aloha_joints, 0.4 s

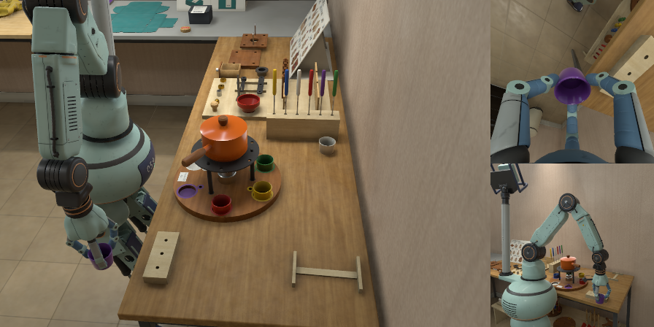R joints 79 32 121 21 28 -97, 78 -411 90, 5 2 -100, 100 0 5, 46, tips 0 -31 146, 27 16 146, -27 15 146. Torso joints 298. Base. Camera 507 -1048 882, -9 78 -62, 100 9 -3
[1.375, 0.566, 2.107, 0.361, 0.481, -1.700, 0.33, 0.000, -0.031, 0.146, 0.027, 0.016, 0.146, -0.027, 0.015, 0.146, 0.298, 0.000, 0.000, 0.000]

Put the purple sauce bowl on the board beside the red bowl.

[1.376, 0.564, 2.109, 0.362, 0.480, -1.701, 0.22, 0.000, -0.014, 0.140, 0.008, 0.003, 0.138, -0.009, 0.005, 0.138, 0.298, 0.006, 0.067, 0.000]
